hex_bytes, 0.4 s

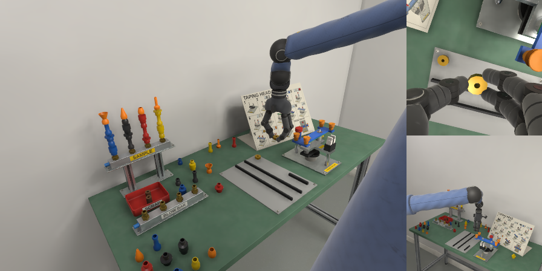R 288 486 949, -1 100 1, 76 1 -65, 18, tips 0 -19 177, 15 21 178, -15 21 178. Base. Camera 1495, -3 44 90, 100 7 0

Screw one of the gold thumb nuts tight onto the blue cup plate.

99E9E166B800800800FBB800800800800800800800800800800800800
